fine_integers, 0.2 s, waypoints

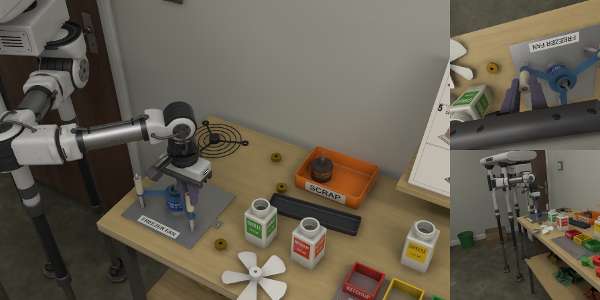R 620 -272 114, 0 0 -100, -92 39 0, 17. Base. Camera 883 -1124 998, -15 75 -64, 99 16 -5
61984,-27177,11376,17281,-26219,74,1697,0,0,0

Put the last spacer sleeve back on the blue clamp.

61987,-27173,9471,17292,-26230,95,1135,-9,-4,0
